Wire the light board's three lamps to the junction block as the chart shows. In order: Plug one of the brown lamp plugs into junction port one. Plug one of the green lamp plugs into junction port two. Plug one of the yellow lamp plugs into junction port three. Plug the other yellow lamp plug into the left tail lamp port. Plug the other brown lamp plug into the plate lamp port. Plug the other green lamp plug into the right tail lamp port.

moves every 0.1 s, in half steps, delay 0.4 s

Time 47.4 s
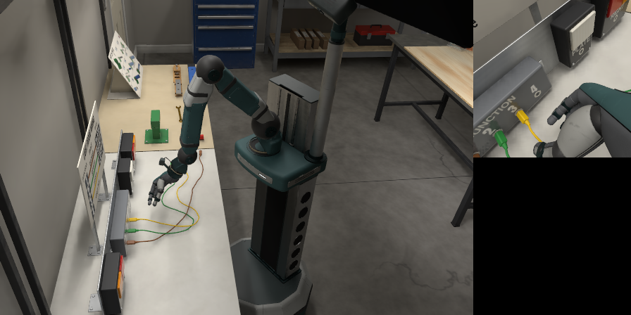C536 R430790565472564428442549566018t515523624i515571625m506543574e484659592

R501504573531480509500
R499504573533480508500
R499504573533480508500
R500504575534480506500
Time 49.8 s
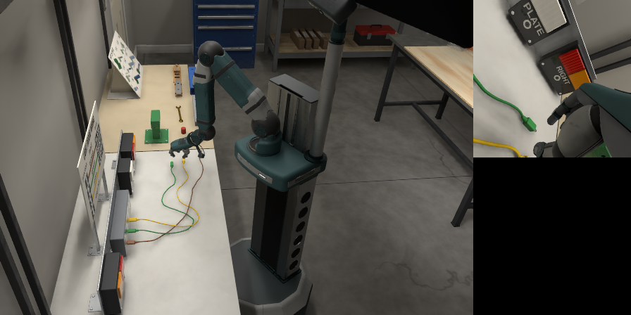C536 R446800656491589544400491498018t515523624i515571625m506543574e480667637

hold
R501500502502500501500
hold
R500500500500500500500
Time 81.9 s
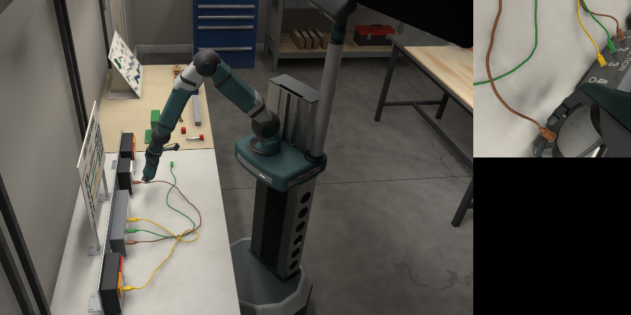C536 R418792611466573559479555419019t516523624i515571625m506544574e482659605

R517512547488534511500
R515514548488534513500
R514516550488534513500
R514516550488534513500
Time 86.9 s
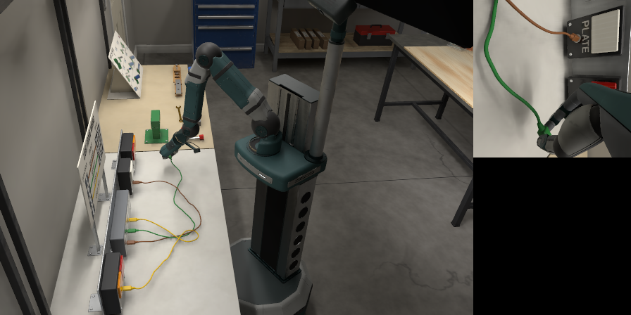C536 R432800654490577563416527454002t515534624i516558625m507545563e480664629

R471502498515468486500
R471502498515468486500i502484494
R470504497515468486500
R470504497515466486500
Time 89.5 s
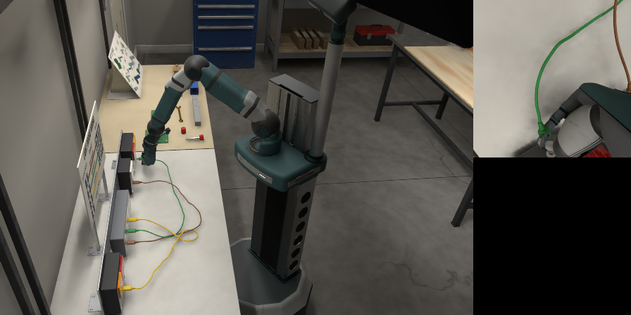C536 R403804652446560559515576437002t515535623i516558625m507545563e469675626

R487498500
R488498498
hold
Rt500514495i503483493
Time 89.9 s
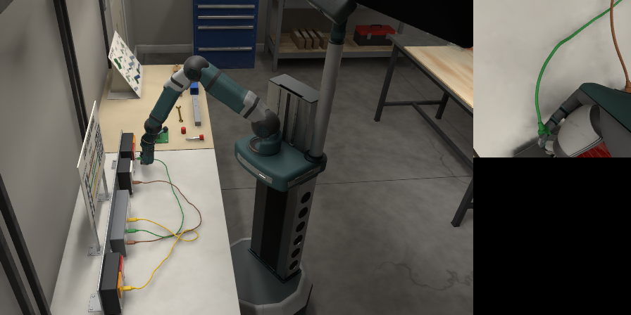C536 R401804653448562558518575436001t516535623i516558625m507545563e469676626

hold
hold
R495500503503498505500t502523491i505476488
R495502503504496507500t502526489i505473486
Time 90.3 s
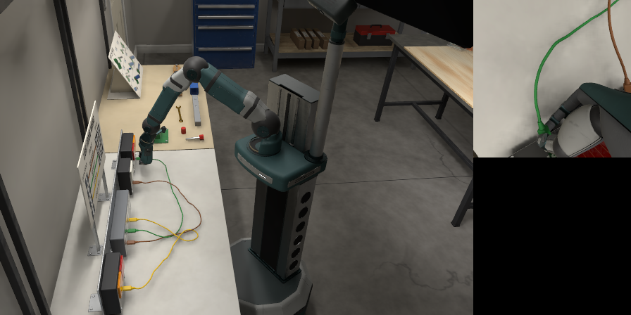C536 R400804652448563558518575436001t516535623i516558625m507545563e468677625

R487500502503496505500t502527488i506472486
R479498502
R472496502
R468496501
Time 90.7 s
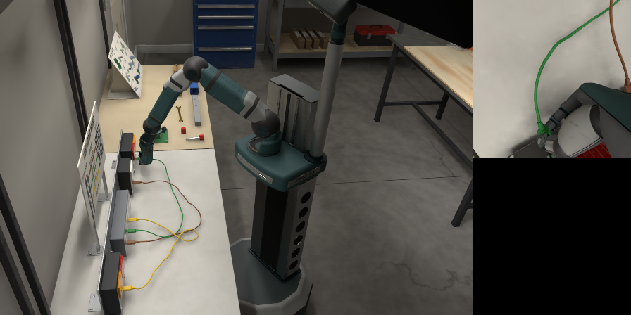C536 R400804652446561558517576437001t516535623i516557624m507545563e468677625

R474496503
R478496504
R480496504
hold
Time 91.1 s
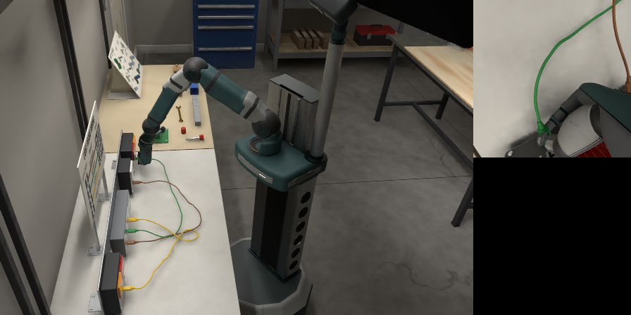C536 R398804652446561558518576437001t518536623i516558625m507545563e467678625

hold
R486498504
R495498503501502502500
R499498502499502502500
R504500501
R504500501
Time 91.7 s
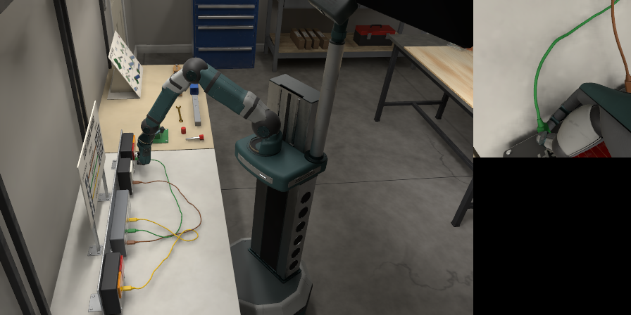C536 R397804652446561558518576437000t519536623i516558625m507545563e467678625

Rt502526488i506472486
hold
hold
R498498499
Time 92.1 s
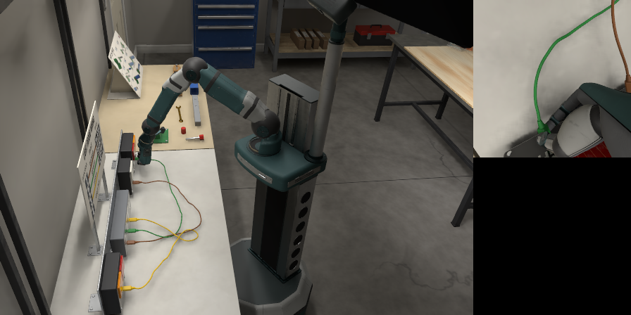C536 R398804652446560558517576437001t517536623i516558625m507545563e468677625

R496498501t501520492i504478491
R494500500t500507498i501492498
R494500500t500499500i500501500
Rt499497500i499503500
R496500501t499495500i499504500
Rt498488500i500510499m500498503
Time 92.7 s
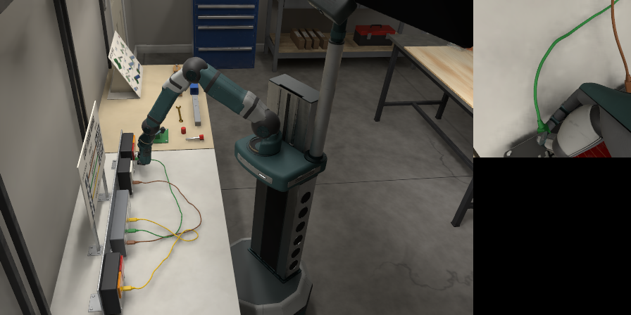C536 R398804652446561558517576437001t518536623i516559625m507545563e468678625

R502500501t498490501m500497505
Ri500506500m500499507
Rt499498501m500500506
R502496499m500501506
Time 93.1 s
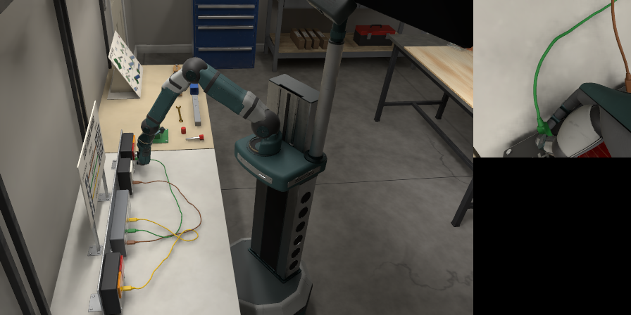C536 R397804652446560558517576437009t517530623i515564625m507544564e467678625

R518484489
R532472483498504501500
R542462492495516503500
R546458506492528506500
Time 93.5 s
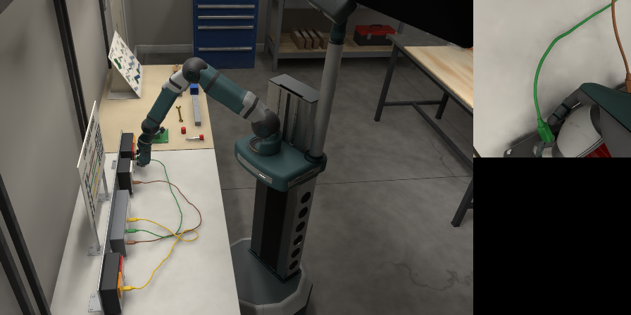C536 R397804652446560558517576437018t516523624i515571625m507543572e468678625

R545458516489536507500
R545460518489538507500
R542458515489538507500
R540456514489538507500
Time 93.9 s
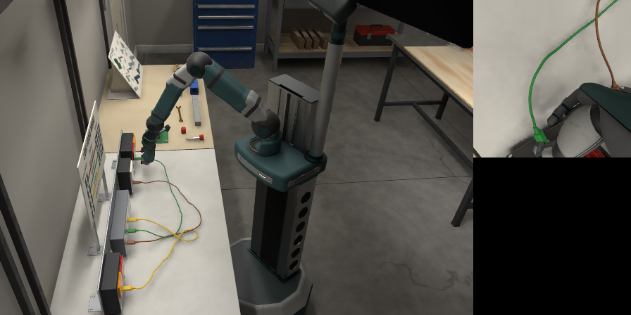C536 R406797651450561562508574433018t516523624i515571625m507543574e474669624

R540454514489538507500
R538452512489536509500
R537450509489536509500
R535450509488534507500
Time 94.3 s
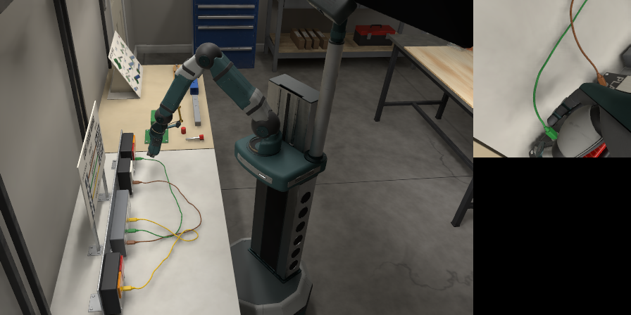C536 R415788654465564568484568428018t516523624i515571625m507543574e483660624

R529460507490528505500
R519472506493520504500
R510486503
hold
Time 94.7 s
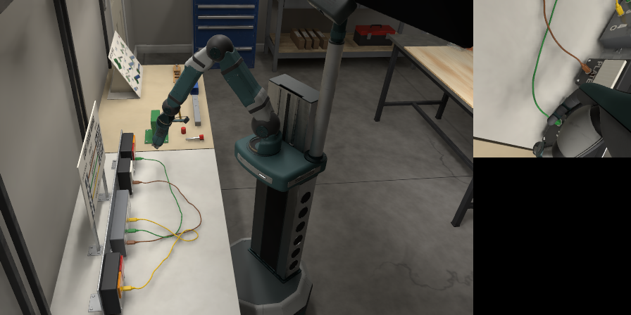C536 R424777656479568570461560430018t516523624i515571625m507543574e493652622

R499500502500500500500
hold
hold
hold
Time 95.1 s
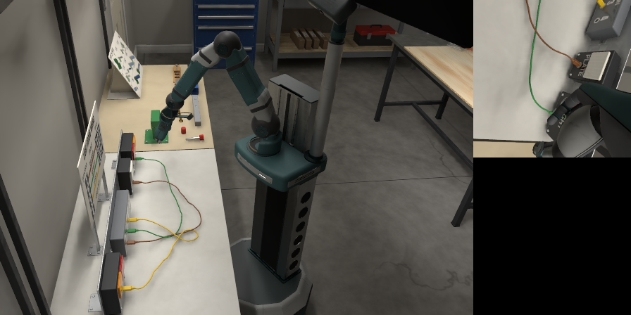C536 R427774656484570570454557432018t516523624i515571625m507543574e497650622

hold
hold
hold
hold
hold
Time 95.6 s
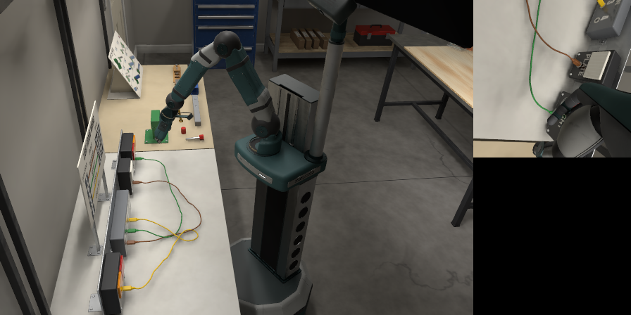C536 R427774656484570570454557432018t516523624i515571625m507543574e497650622

hold
hold
hold
hold
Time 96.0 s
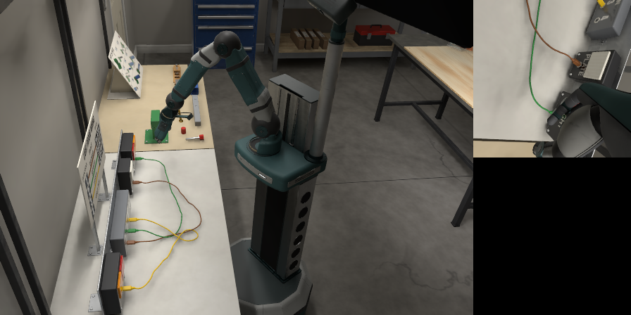C536 R427774656484570570454557432018t516523624i515571625m507543574e497650622

done
